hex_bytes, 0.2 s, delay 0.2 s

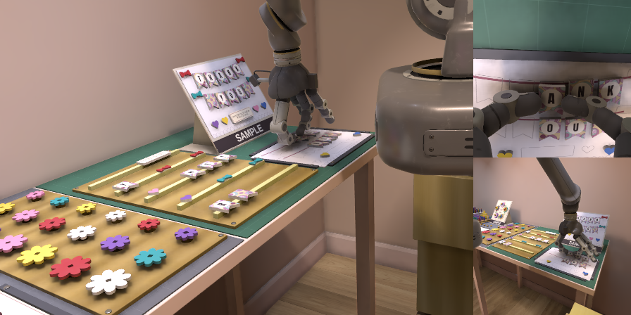R 109 311 1110, 5 100 8, 58 -9 81, 21, tips 0 -24 158, 30 119 161, 0 21 160, -30 120 161. Camera 321, -3 30 95, 100 9 0

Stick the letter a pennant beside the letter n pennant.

7FF7FE814800800800E1A800800800800800800800800800800800800
